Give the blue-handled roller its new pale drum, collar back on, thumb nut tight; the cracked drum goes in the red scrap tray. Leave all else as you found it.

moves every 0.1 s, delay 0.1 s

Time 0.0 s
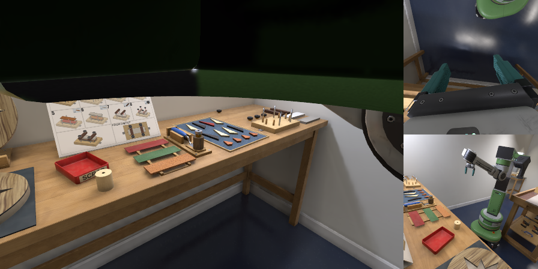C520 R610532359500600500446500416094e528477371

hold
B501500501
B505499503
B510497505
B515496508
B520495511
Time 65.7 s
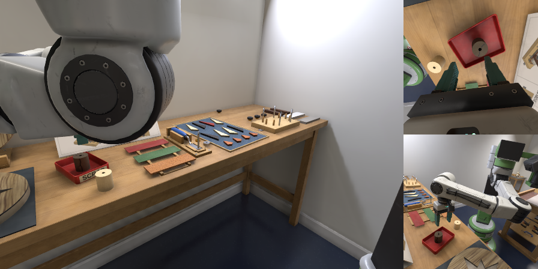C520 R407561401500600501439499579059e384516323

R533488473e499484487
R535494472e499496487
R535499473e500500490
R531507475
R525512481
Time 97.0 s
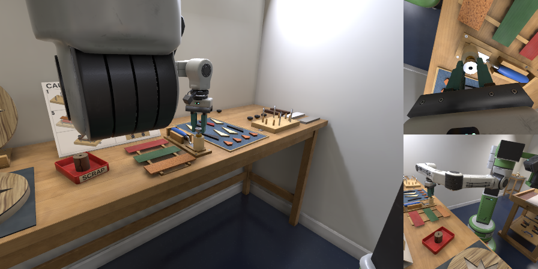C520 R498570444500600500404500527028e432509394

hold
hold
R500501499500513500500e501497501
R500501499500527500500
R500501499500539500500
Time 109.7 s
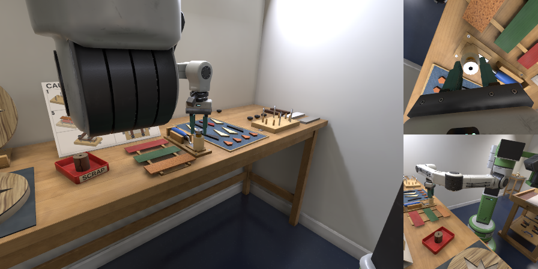C520 R498571444500600500401500513038e432510394

R500499500500445500500
R501499499500445500500e501493501
R501500499500445500500
R500500500500445500500
R500501500500445500500e500501500
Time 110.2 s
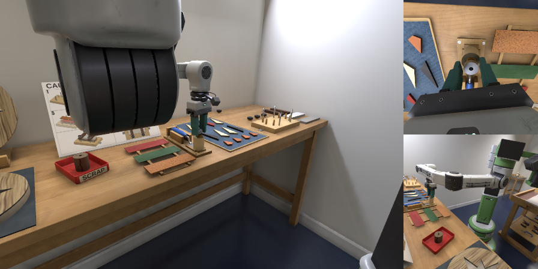C520 R498571444500600500445500416038e432510394

R499499500500445500500
R500499500501446500500e498498499
R500500500500454500500
R500499500500465500500
R500499500500480500500
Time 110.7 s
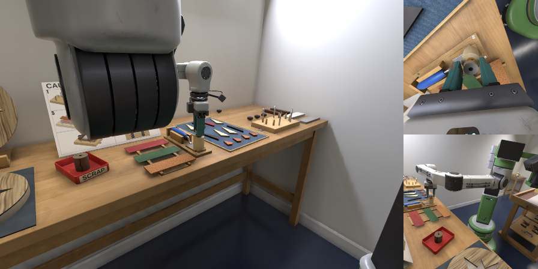C520 R498571444500600500533500406038e432510394

hold
R500500500500499500500
R500500500500500500462
hold
hold
hold
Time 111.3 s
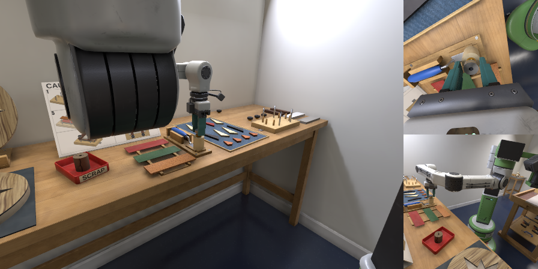C520 R498571444500600500545500410036e432511394

hold
hold
R501500500500502500500
R501500500500513500500e500497500
R500500500500527500500
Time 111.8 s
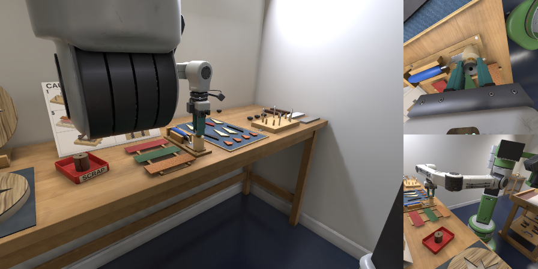C520 R498571444500600500541500409028e432511394

R500500500500541500500
R500500500500550500500e500499500
R500500500500554500500
R500500500500555500500e500499500
R500500500500555500500
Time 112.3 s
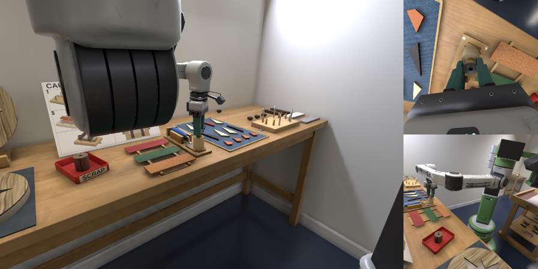C520 R498571444500600500461500408028e432510394

R501500500500555500500e500499500
R501500500500555500500
R501500500500555500500e500499500
R500500500500555500500
R500500500500556500500e500499500
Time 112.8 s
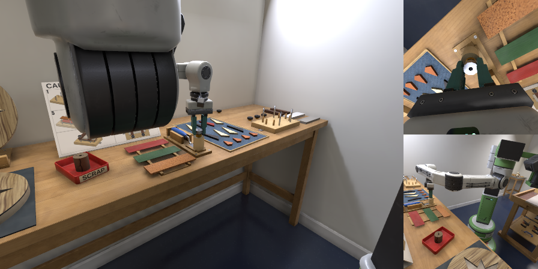C520 R498571444500600500401500484028e432510394

R500500500500555500500
R500500500500555500500e500499500
R500500500500555500500
R501500500500555500500e500498500
R501500500500555500500
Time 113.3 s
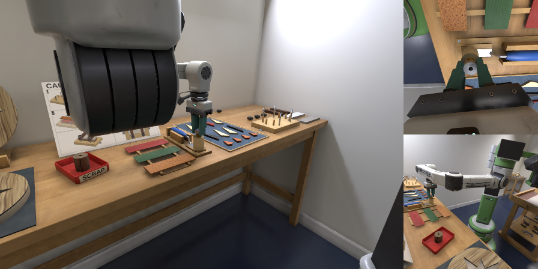C520 R498571444500600500435500576028e432510394

R501500500500555500500e500499500
R500500500500555500500
R500500500500555500500e500500500
R500500500500555500500
R500500499500556500500e499497500
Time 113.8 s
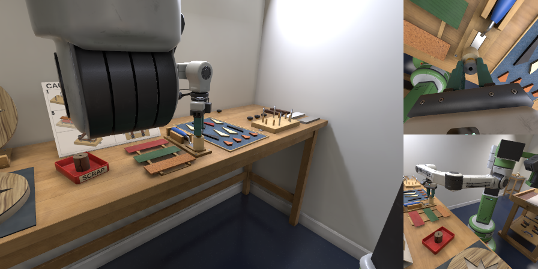C520 R498571444500600500530500596028e432509394

R500500499500556500500
R500500500500555500500e500498500
R500500500500555500500
R500500500500555500500
R500500500500555500500e500501500
